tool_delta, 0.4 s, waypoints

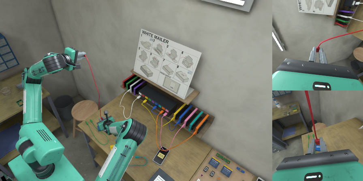R -259 1091 846, -48 49 73, 83 -2 56, 15. L -298 570 882, 42 33 85, -31 93 -21, 11. Base. Camera 1256, -1 69 72, 100 1 0

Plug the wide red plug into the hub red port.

R499502499495500502485 L502499501500500500489 B500500500
